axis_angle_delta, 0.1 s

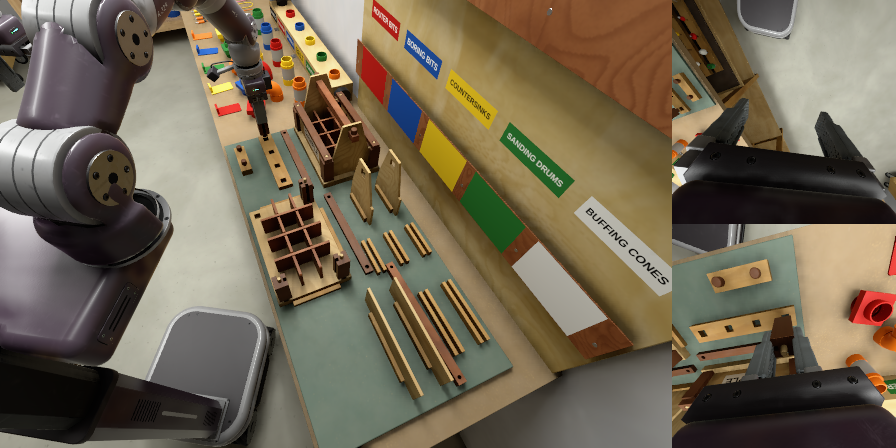R 574 -205 115, 0 0 -100, 87 49 0, 27. L 376 174 300, 0 0 -100, 0 100 0, 94. Base. Camera -134 -513 679, 55 7 -83, 13 -99 0

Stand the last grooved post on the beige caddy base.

right position: -2.6 -0.4 1.8; gripper: 1.6
left position: 0.0 0.0 0.0; rotation: -0.09 -1.00 0.00 0.1
base: 0.0 0.0 0.0
